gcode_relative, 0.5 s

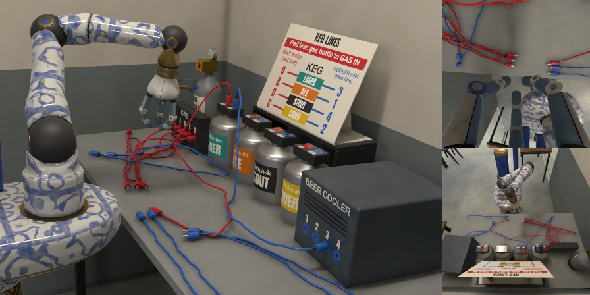R 390 165 990, -8 20 -98, -54 -83 -13, 22, tips 0 -19 147, 16 10 146, -17 10 146. Base. Camera -212 -1285 1478, 46 82 -33, 88 -47 6

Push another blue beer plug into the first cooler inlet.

G91 G1 X29.7 Y126.2 Z-39.3 A1.1 B9.1 C-5.3 S22.3
